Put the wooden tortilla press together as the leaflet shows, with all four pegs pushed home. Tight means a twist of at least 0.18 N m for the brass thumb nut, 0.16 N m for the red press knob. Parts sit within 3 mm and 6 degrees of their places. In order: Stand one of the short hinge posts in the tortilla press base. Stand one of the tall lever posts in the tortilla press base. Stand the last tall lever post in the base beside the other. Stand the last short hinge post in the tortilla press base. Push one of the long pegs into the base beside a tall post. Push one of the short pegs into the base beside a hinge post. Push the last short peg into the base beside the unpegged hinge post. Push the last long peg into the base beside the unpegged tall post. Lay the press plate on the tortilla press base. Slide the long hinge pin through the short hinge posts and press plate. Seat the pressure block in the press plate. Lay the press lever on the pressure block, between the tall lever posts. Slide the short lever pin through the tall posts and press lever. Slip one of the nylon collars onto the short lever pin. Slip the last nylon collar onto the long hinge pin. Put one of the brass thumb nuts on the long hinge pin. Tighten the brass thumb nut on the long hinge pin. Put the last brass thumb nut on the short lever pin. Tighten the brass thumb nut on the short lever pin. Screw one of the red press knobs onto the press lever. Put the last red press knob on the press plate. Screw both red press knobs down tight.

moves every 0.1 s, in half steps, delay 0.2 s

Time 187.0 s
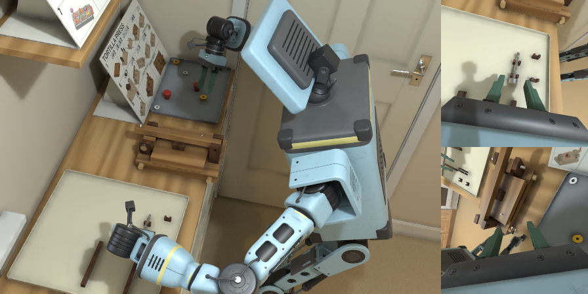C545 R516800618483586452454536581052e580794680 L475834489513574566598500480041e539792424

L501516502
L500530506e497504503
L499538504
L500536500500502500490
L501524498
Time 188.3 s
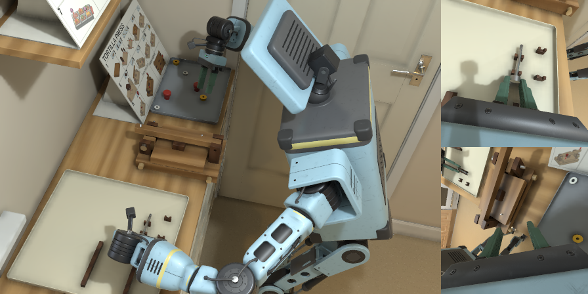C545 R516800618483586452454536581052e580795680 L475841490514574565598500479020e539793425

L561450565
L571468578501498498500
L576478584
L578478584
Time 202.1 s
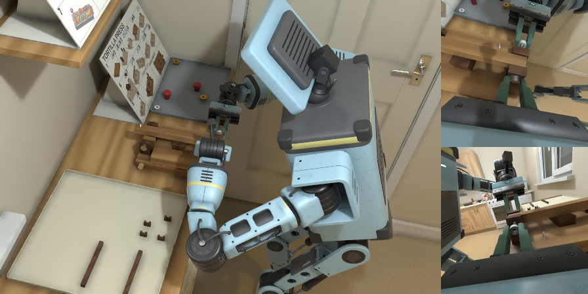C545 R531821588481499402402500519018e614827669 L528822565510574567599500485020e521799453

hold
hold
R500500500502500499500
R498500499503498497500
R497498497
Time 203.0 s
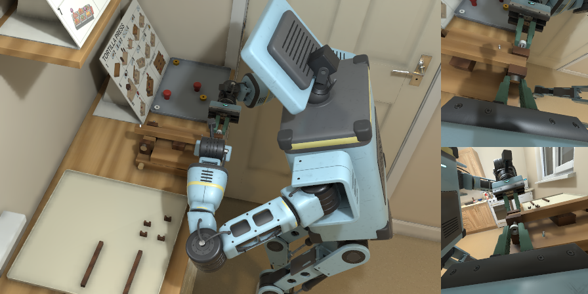C545 R531821588482501402402502518018e613826669 L528822566510573567599500485020e521800454

hold
R501500502
R502500509498498499500
hold
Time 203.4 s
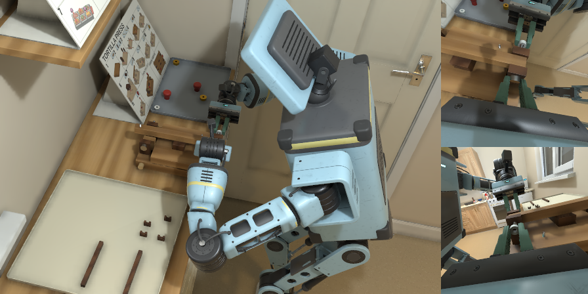C545 R531821588482501402402502518018e613826669 L528822565510574567599500485020e521800453

hold
hold
R499496502
R499494502499502502500
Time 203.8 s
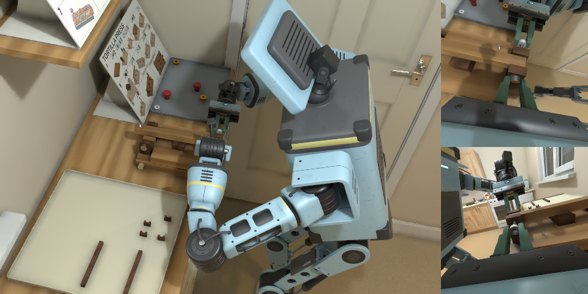C545 R531821589483500401402502517018e613826669 L528822566510573567599500485020e521800454

R499496498
R498500491
hold
hold
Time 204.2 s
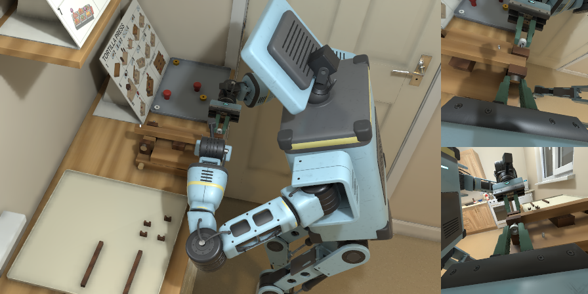C545 R531820589482500402402501518018e613826669 L528822566510573567599500485020e521800454

hold
R498500493
R496500484
R497500482501498498500
R496500484
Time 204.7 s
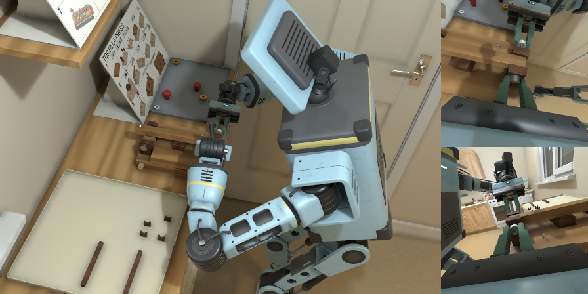C545 R531820588482500402402501518018e613827669 L528822566510573567599500485020e521800454

R496500491
R499500496
hold
hold
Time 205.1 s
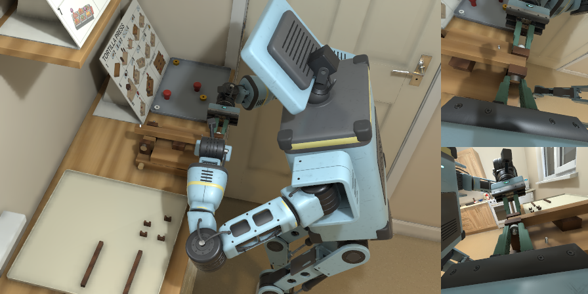C545 R530820584483501401401502517018e610828668 L528822566510573567599500485020e521800454

R501500496500502500500 L499502498500502500500
R500500492500506500500 L496502493500504500500
R499500487500508500500 L494500490500506500500
R500500485500508500500 L493498488500508500500
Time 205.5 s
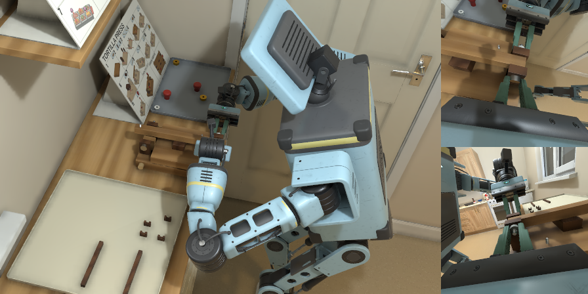C545 R530820584481501402402502519018e611828668 L528822565511573567599500483020e521800454

R499500483500510500500 L492498485500510500500
R499500481500512500500 L490498483500512500500
R498500477498512499500 L489500480499512502500
R496500476498510501500 L489500480499510502500
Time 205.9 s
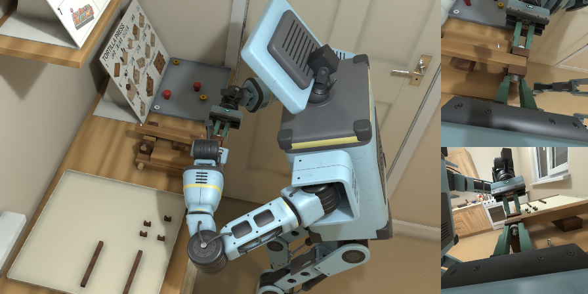C545 R530820581475501403403502525018e613828668 L527822563515573567597500478020e522799451

R497498481499508502500 L492500485500508500500
R498498485500508500500 L494500490500506500500
L495500495
hold
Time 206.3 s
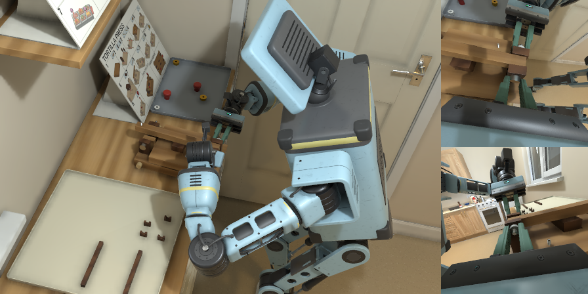C545 R530820577468501405405502532018e614829667 L525822560521573565595500469020e522798449

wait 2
R498500493 L497500497
R499500489 L493500494
R500500485 L492500491
R501500484 L490500491
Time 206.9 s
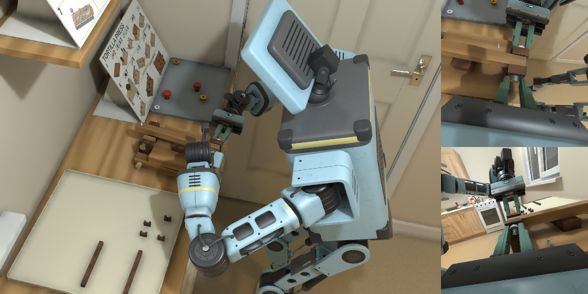C545 R530820577466501406406502534018e614829667 L524822559522573564595500468020e523798448

R500500485 L490500493
R499498487 L489500495
hold
hold
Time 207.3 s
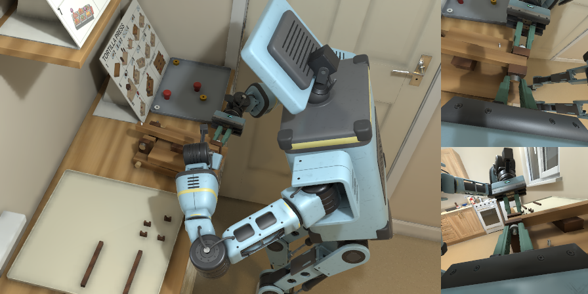C545 R530820575465501406406502535018e614830666 L524822557522573564594500467020e523798447

hold
R500500500500500500500 L500500500500500500500
hold
hold
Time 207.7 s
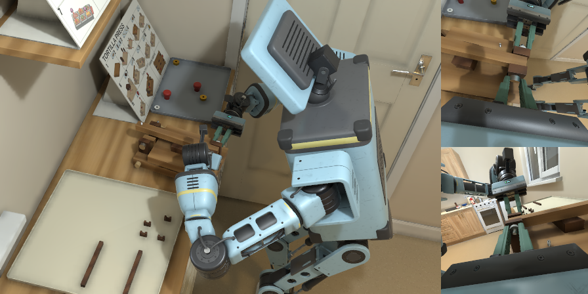C545 R530820574465501406406502535018e613830666 L523822557523573564594500467020e523798447

hold
R499500498500500500505
hold
R501500502500500500512 L498500499500500500514
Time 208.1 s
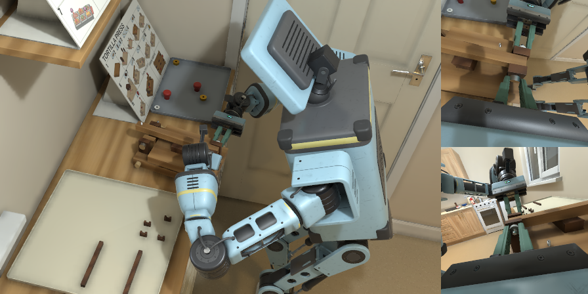C545 R530820574465501406406502535018e613830666 L523822557523573564594500467020e523798447

R504500507
R508498523505498504500 L498488493500498500510
R509492555517498513500 L491458479500496500500
R503486569531498523500 L486436469
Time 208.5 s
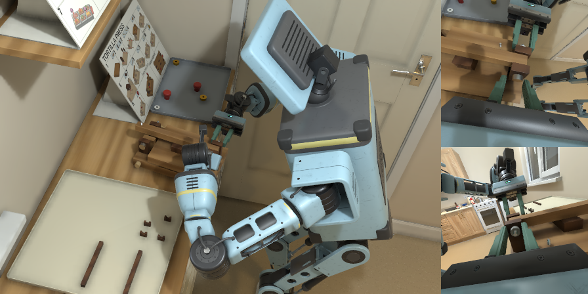C545 R530820575466501406406501534030e614829667 L523822557523573564594500467036e523798447

R491480560545494532500 L491434474
R480478548554490538500 L495448482
R477478543556486539500 L496474491
R477476543554484536500
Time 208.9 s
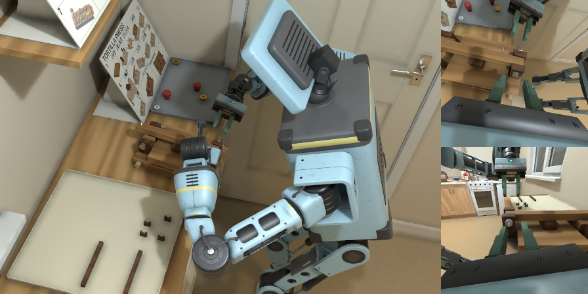C545 R530816589467521408408474528030e615818676 L521809551521573564595500468036e523792443

R477476543553480534500
R477476545553476534500
R477474543553472532500
R477474543554468530500
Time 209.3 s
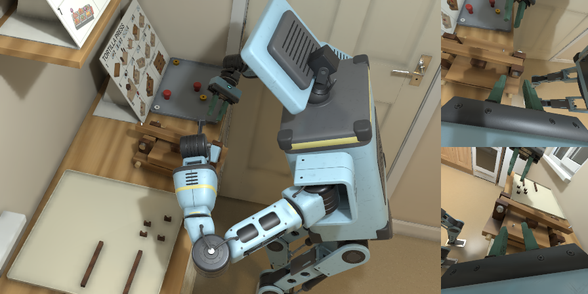C545 R525811598469548418418443497030e606807682 L520807550522574564595500468036e523790443

R477474545551464527500
R479474546550462522500
R479474546550460521500
R482474543547460517500
